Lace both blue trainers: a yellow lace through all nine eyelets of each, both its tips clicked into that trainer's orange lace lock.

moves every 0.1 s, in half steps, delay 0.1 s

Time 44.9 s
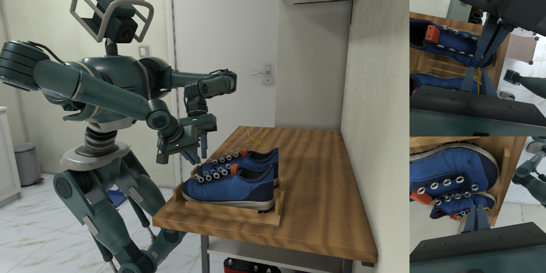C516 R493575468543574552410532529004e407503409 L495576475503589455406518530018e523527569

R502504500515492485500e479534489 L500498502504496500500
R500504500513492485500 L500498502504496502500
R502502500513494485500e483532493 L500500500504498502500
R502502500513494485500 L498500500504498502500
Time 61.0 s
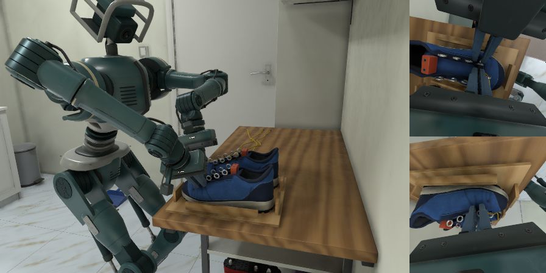C516 R497584449540573555409526531009e414500411 L498584456517594469409527531004e512526545

hold
hold
L500500500
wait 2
R498500500500500500491
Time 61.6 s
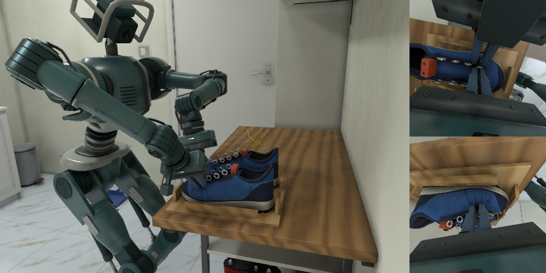C516 R496584449540573555409526531009e414500411 L497584455517593469409527531004e511526543

hold
hold
R500500500
hold
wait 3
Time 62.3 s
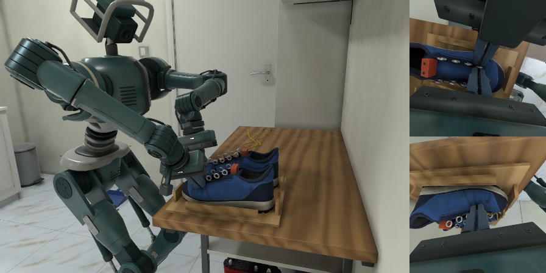C516 R496584450539573555408526531004e414500411 L497584455517593469409527530004e511526543

L502500500500500502510
R500500498498500500500 L502500498500500502505
R500502494494496500500 L502500500
R499502488488490501500
R499498482476482500500 L502498502496500500500
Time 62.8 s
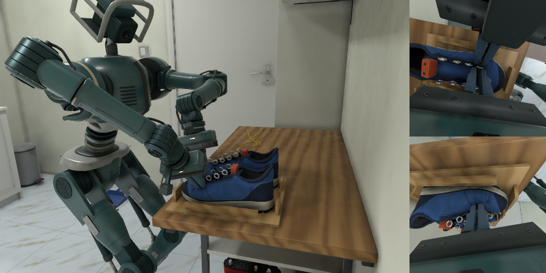C516 R496584449539574554408526530004e414499411 L498584455516594469408526530008e511526544

R500494478468476500500e523460520 L502498504494502500500
R502494478470478500500e521466519 L500498504492502503500
R504494478476482500500e517476515 L500496502492502503500
R500496478 L498492502494502502500
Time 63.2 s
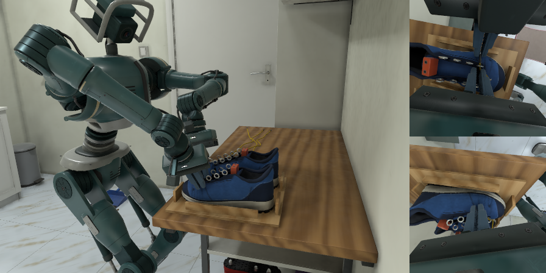C516 R496583445532584544405530510004e418493415 L498584456515593465408526530008e512527546

R499494480496500500500 L498488504
R493494484504508502500 L496484504502500500500
R491492487508514501500 L494480502504498498500
R491490487 L494478502504498498500
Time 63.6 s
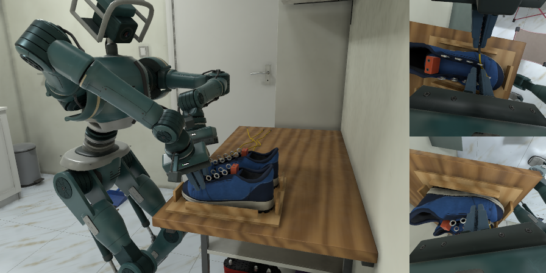C516 R495582440531586541405530509004e416492415 L497581457514592464408526530008e513525547

R493488488502504500500 L498476504504500500500
R493490492498506504500 L520476501501500508500
R494492496496512506500 L544476495495500516500
R492494501493516509500 L560478494492502523500
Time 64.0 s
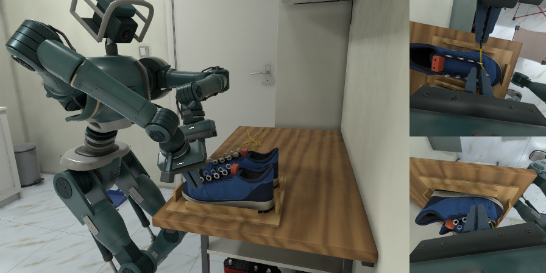C516 R494580438532585541405529514004e414491415 L498577457513593465408525531008e514523547

R490494501493516509500 L564476491490502523500
R490494501493516509500 L566474491490502523500
R490494499493516509500e505470520 L566474491492502523500
R492496499493516509500e503476516 L558478492491502521500
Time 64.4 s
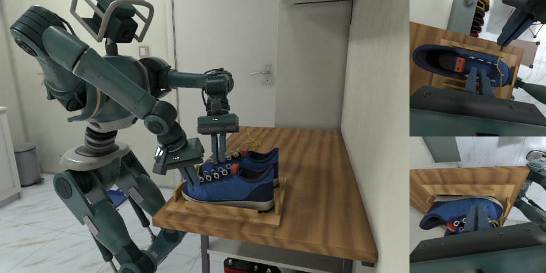C516 R492579438531589533406524524004e416484419 L511571455497591459405511530008e516526552

R492496501494512506500e503482512 L543486491493502517500
Re500490506 L523502484497500510500
R498498500498502502500 L505518480498500504500
R500500500500502500500e496504498 L497526484
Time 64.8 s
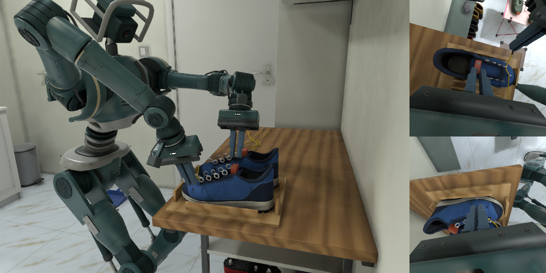C516 R490578438530592526407521531004e417479422 L520569452485588455405500531008e515529549

L498524494
L500518500
L500520500
L500522500
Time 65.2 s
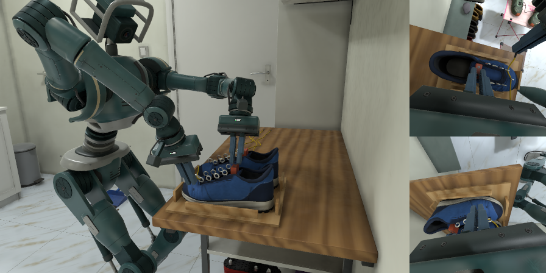C516 R490578438530592526408521532004e416480421 L520572451485588454405501531008e514530549

R500502498
hold
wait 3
R504502498
hold
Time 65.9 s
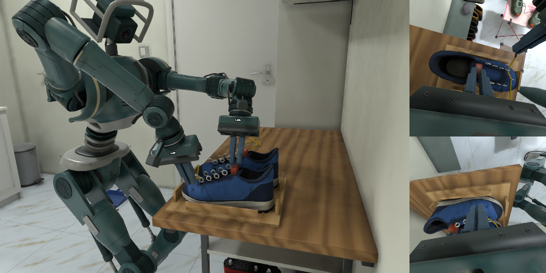C516 R490578438530592526408521532004e416480421 L520572451485588454405500531008e514530549

hold
hold
hold
R492498497498508502500e490492503
R482496495496518502500e482484505
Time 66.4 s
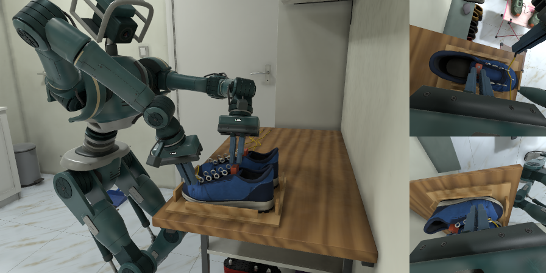C516 R490578438530592525408521533004e415480421 L520572451485588454405500531008e514530549

R474494494496526502500e479476512
R472492494496528504500e479472516
R472492494496528506500e481472519
R472492494496528504500e486470523
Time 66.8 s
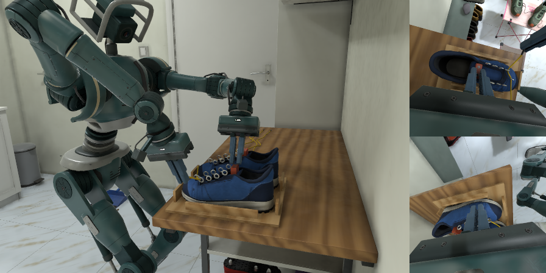C516 R484576437532593517415520548004e412476423 L520572451485588454405500531008e514530549

R471494492496528504500e488468525
R469492492496528504500e490468527
R470492494496528504500e492468531
R470492494496528504500e492468533
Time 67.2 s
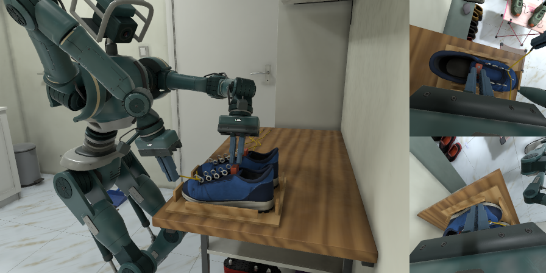C516 R478575436532594508426520564004e409469428 L520572451485588454405500531008e514530549

R469494492496528506500e488476525
R465492490496528506500e477484516
R455488483494526506500e459488509
R442484474494524506500e438492506
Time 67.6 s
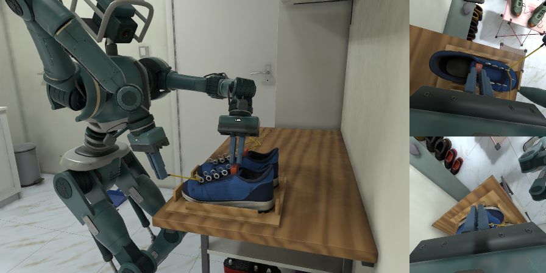C516 R470572434529596499440520577004e406464434 L520572451485588454405500531008e514530549

R435480466494520506500e416506496
R433478459495514508500e399520489
R431478455495506508500e397528491
R431480455495502508500e408520506
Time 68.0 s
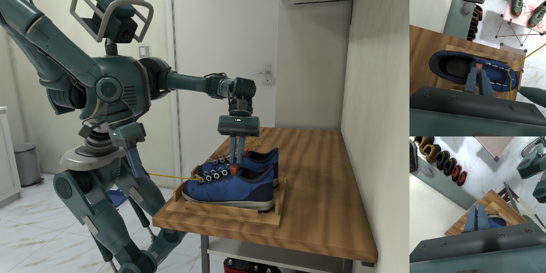C516 R456568427524597491449520584004e389465433 L520572451485588454405500531008e514530549

R431480457495502508500e417516518
R433478455495502508500e419524518
R432478453495500508500e426520525
R430478453497500510500e432520527
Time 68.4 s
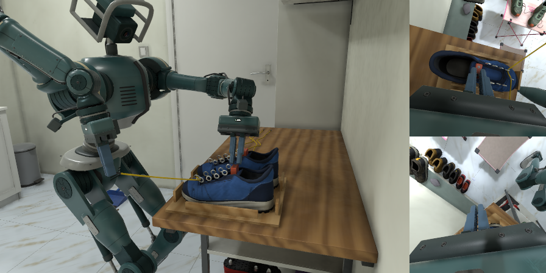C516 R439562417519597487449521584004e366471437 L520572451485588454405500531008e514530549

R430478453497502510500e432528525
R432476453495502508500e434534525
R432478453495502508500e442530526
R430476453495502508500e448532526
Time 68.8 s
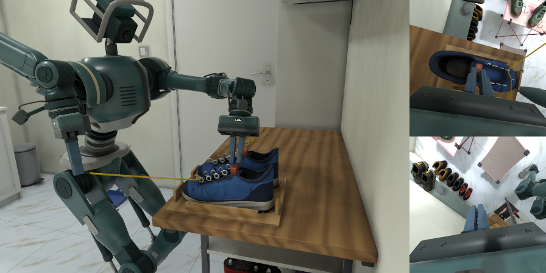C516 R424557408514598484449521584004e352478443 L520572451485588454405500531008e514530549

R430476453495502508500e450538524
R430476453495502508500e458534523
R432478453497502508500e463532521
R432478453497502508500e471524520
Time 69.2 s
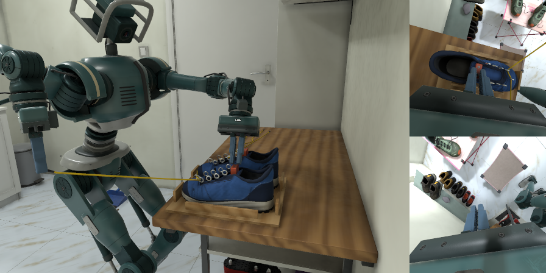C516 R411553400510598482449521584004e344484447 L520572451485588454405500531008e514530549

R431478455497502508500e475520520
R431476455495502508500e475526516
R433476455495502508500e481522513
R432476453495502508500e484524507
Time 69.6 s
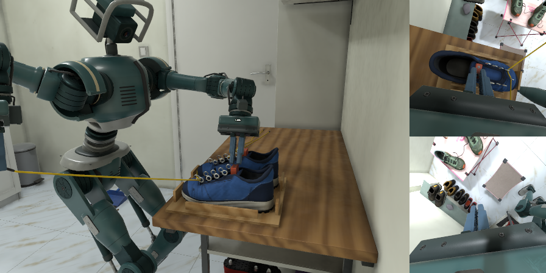C516 R395547390504598478449521583004e338490452 L520572451485588454405501531008e514530549

R430476453497502508500e486526503
R432478453497502508500e490518503
R433478455497502508500e496504504
R433476455495502508500e498498506
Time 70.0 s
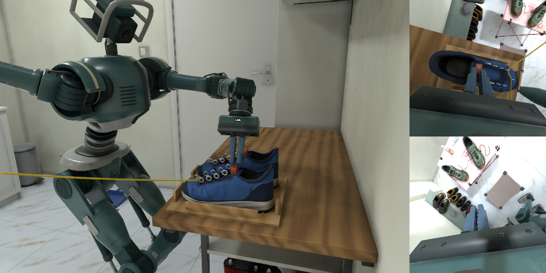C516 R380542381499597476449520583004e335494453 L520572451485588454405500531008e514530549

R431476455495502508500e500498502
R431476455497502508500
R433476455497502508500
R433478455495502508500
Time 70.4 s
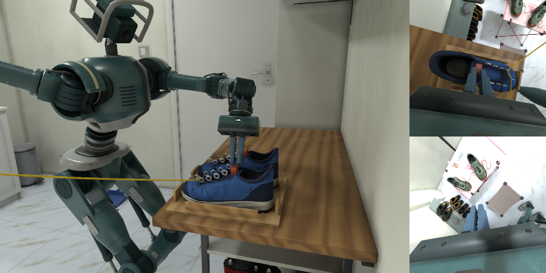C516 R365537372494596473449520583004e336493452 L520572451485588454405500531008e514530549

R433478455495502508500
R435478454496502506500
R447482464496502506500
R464488474
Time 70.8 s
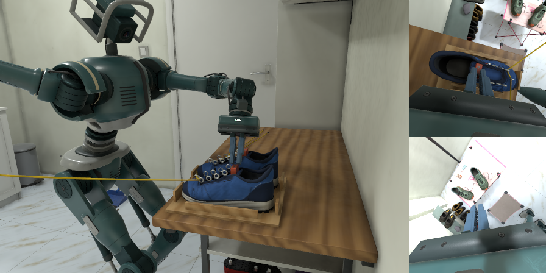C516 R352533364490595471449520584004e337493451 L520572451485588454405500531008e514530549

R481494485
hold
R502500498
hold
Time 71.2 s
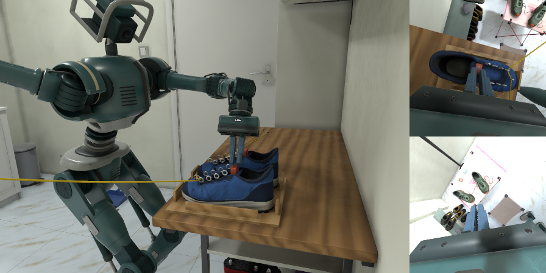C516 R348531362488595470449520583004e338493449 L520572451485588454405500531008e514530549

hold
hold
hold
hold
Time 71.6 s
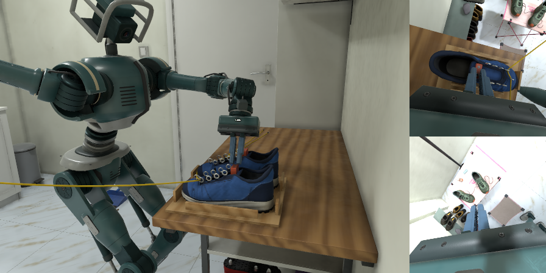C516 R349531362488595470449520583004e338493449 L520572451485588454405500531008e514530549

hold
hold
hold
hold
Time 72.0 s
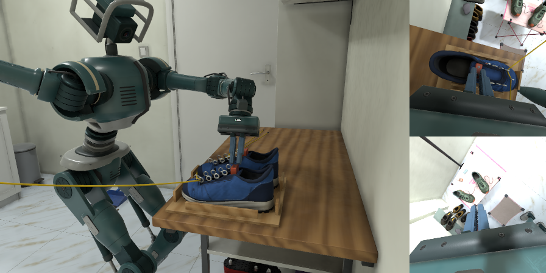C516 R349531362488595470449520584004e338493449 L520572451485588454405500531008e514530549

hold
hold
hold
hold
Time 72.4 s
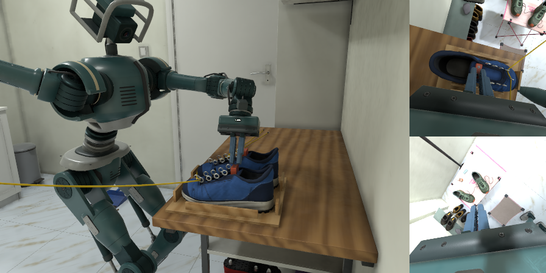C516 R349531362488595470449520584004e338493449 L520572451485588454405500531008e514530549

R527508512502496496500
R556516526505490492500
R581522540509484487500e489514509
R596524547511482485500e490518503 L500518500
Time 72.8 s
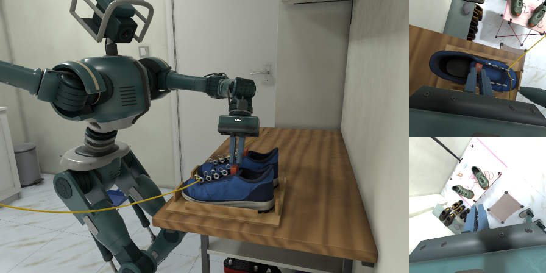C516 R358534367495596472445521581004e336494451 L520572451485588454405500531008e514530549

R604526551511482483500 L502500504
R604526553513480483500 L503480508504500500510
R602526555513480481500 L497468510504498498500
R602524555511480481500 L485468509504498494500
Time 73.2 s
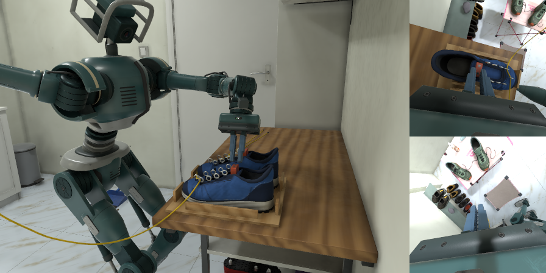C516 R377538376508598479437521575004e335496451 L520569452485588456405500531015e515529549

R602526555511480481500e501524482 L470488506507496489500
R602526555513480483500 L458504503511494487500
R602526555513480483500 L448514502513492487500
R602524555511480481500 L446516504513492485500
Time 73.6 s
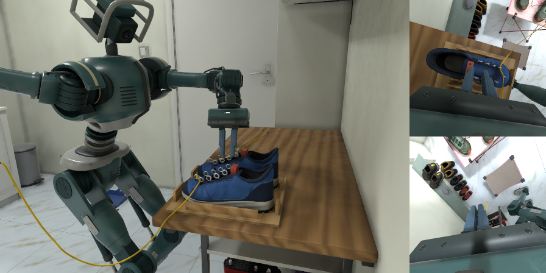C516 R399544388522597489430524567004e335500448 L513567453494592460404506528018e515525550

R602524555511480481500 L448516504513492485500
R600524553511480483500 L448514502511492485500
R602528553513480483500e525528454 L456516497509494489500
R602528551513480481500 L466518494507496491500
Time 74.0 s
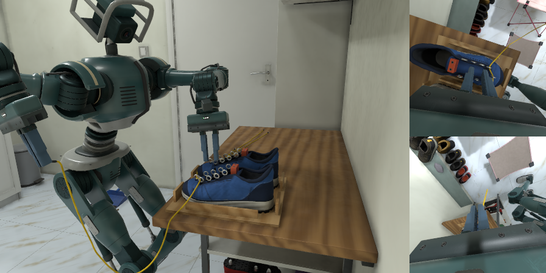C516 R420548399535594500424528559004e339504441 L502571454506595468404514523018e512521545

R602528549513480481500 L479518489506496496500
R602530549511478481500 L489516485
R602532549511478481500 L495512490
R602532547513480481500 L498506496
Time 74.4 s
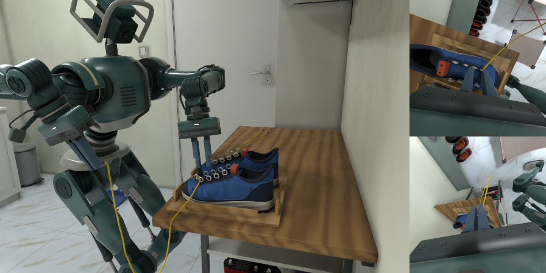C516 R442555409546588515420534549004e346509430 L498574451510595471404516521018e509521540

R600530547513480481500
R600530547511480481500
R600530547511480481500
R600530547511480481500
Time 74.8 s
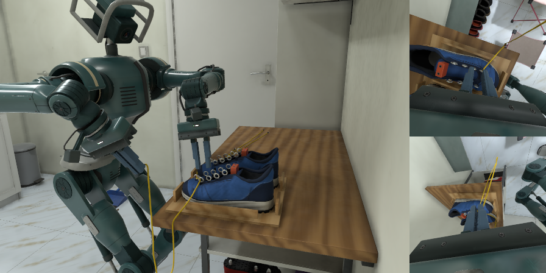C516 R466562420554578531418542539004e363518416 L498574451509595471404516521018e508522540

R599530545513478481500
R597530545513480481500
R593530546511482483500
R583528546509484485500e579536482
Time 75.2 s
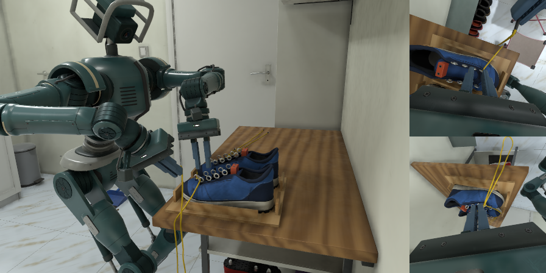C516 R487568429558567546419549531004e380528409 L498574451509595471404516521018e508522540

R562528550505488490500
R540528553502494494500
R521526549
R513518535500500498500
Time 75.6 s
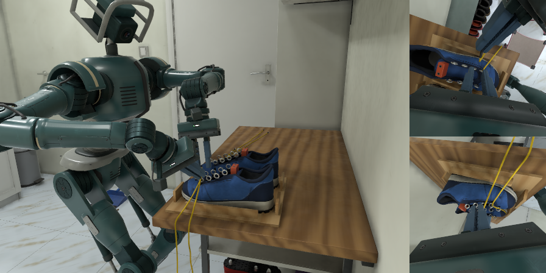C516 R496573438558563551419552527004e389532408 L498574451509595471404516521018e508522540

R505510518
R500504506
hold
hold
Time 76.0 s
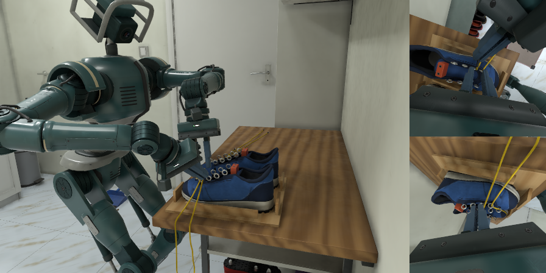C516 R498575442559563551420553527004e391533407 L498574451509595471404516521018e508522540

R500500500
hold
hold
hold
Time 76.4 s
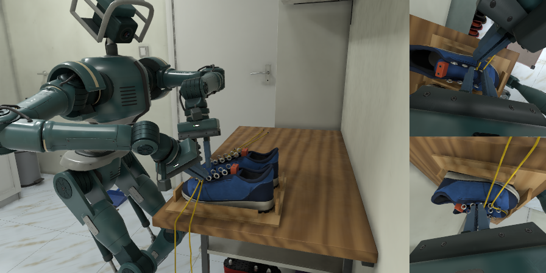C516 R498575442559563551420553527004e391533407 L498574451509595471404516521018e508522540

hold
hold
hold
hold
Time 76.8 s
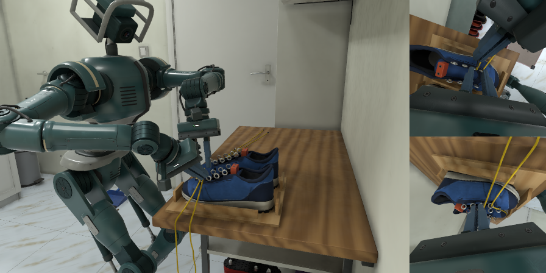C516 R498575442559563551420553527004e391533407 L498574451509595471404516521018e508522540

hold
R498500500
hold
hold
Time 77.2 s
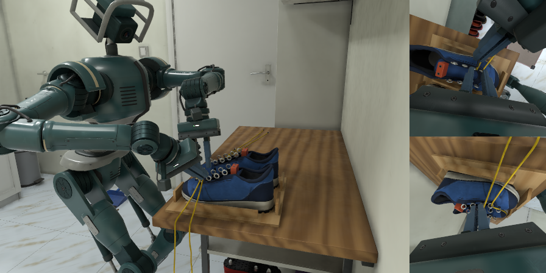C516 R497575442559563551420553527004e391533407 L498574451509595471404516521018e508522540

hold
hold
hold
hold
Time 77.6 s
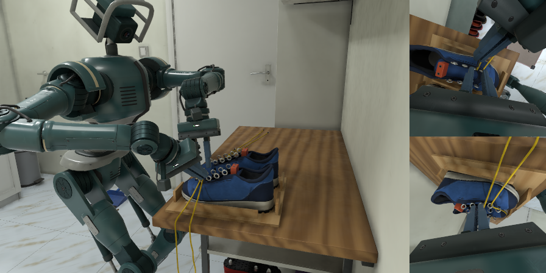C516 R497575442559563551420553527004e391533407 L498574451509595471404516521018e508522540

hold
hold
hold
hold
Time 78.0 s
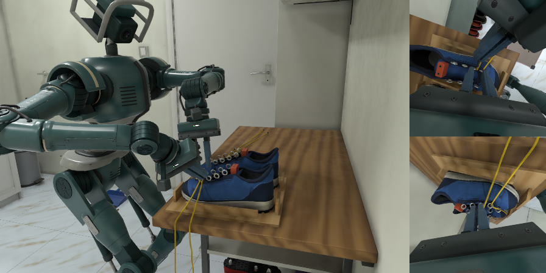C516 R497575442559563551420553527004e391533407 L498574451509595471404516521018e508522540

hold
hold
hold
L502502496498502500500
L503506490496502500500
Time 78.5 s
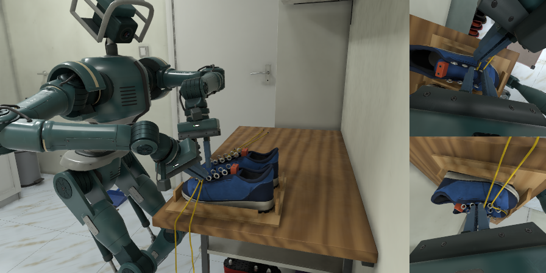C516 R497575442559563551420553527004e391533407 L498574451509595471404516522018e508522540

L503506490494502500500
L501506492
hold
hold
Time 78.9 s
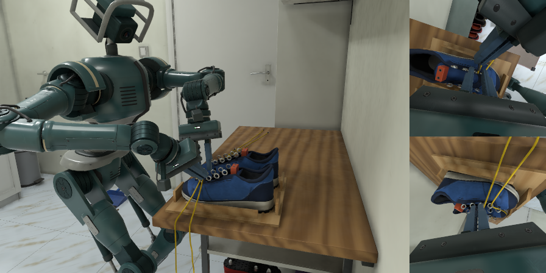C516 R497575442559563551420553527004e391533407 L499576449509594468404516522018e508523540

hold
L500500500500500500482
hold
hold
hold
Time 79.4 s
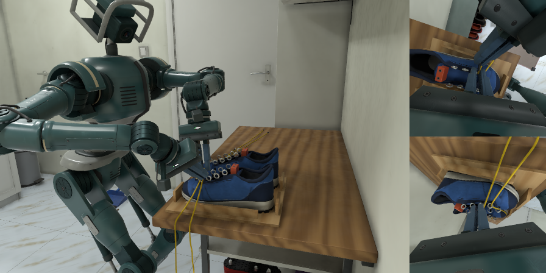C516 R497575442559563551420553527004e391533407 L499576449509594468404516522004e508523540

hold
hold
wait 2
R500500500500500500510
R500500500500500500506
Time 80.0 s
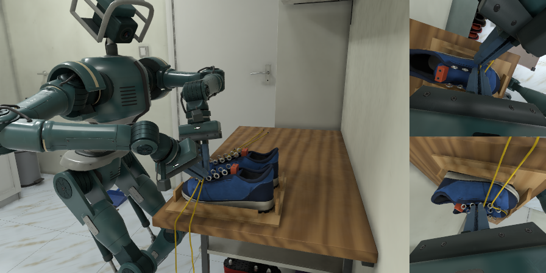C516 R497575442559563551420553527004e391533407 L499576449509594468404516522004e508523540

hold
hold
R500500504498502502520 L502500506496502498500
R503498510493504509500 L505502516490506497500
